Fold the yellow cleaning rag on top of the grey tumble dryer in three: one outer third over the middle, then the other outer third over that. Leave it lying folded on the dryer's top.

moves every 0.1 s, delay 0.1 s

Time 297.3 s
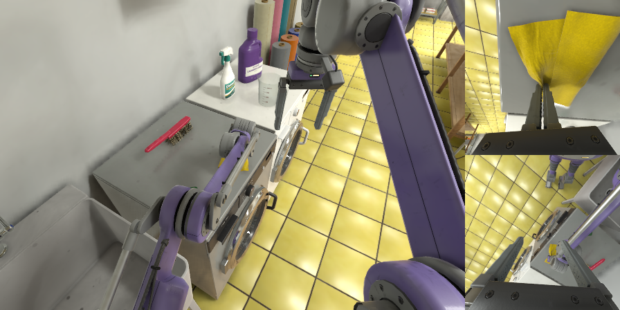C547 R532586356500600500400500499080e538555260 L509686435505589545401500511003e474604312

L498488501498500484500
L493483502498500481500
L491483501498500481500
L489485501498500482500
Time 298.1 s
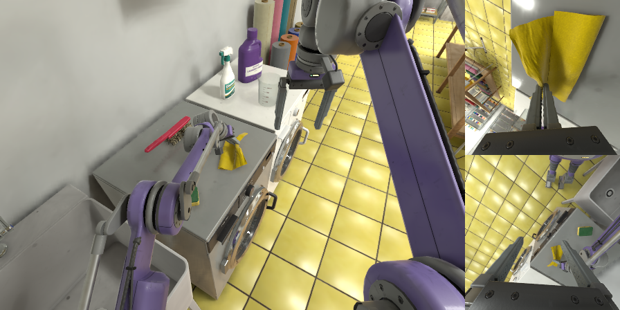C547 R532586356500600500400500499080e538555259 L501676437547579540412548509003e460598312

L486502502498500481500
L488505502498500482500
L489507502498500482500
L491508502499500482500
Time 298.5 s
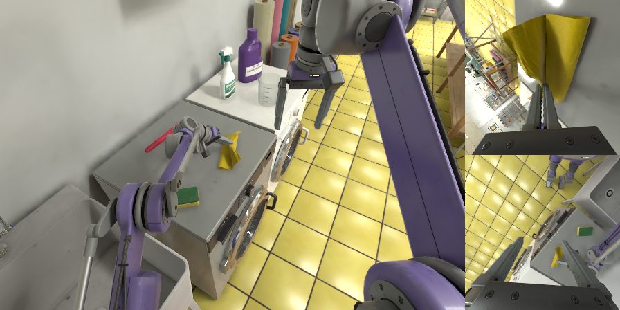C547 R532586356500600500400500499080e538555259 L494677438567564538429570507003e452603315

L494507501499500483500
L497504500499500490500
hold
hold
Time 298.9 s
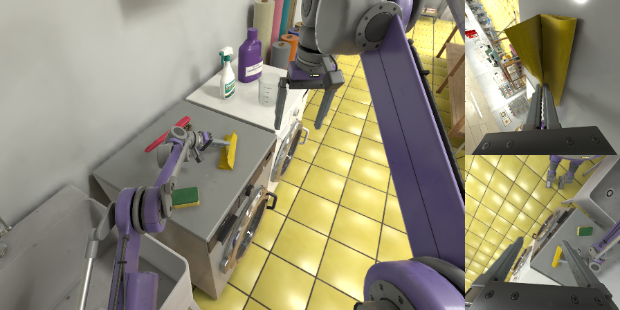C547 R532586356500600500400500499080e538556259 L492679438578550537444583506003e448611318

hold
hold
L500500500500500499521
hold
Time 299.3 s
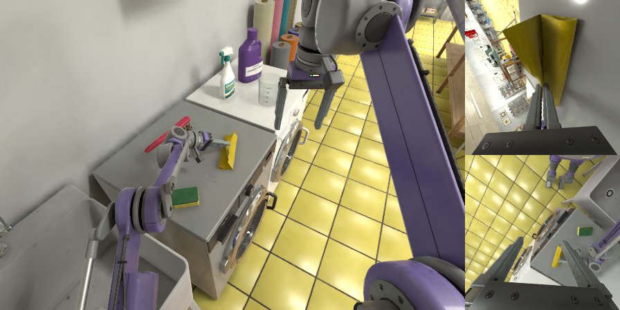C547 R532586356500600500400500499080e538555259 L492679438578550537444583506003e447612318

hold
hold
hold
hold
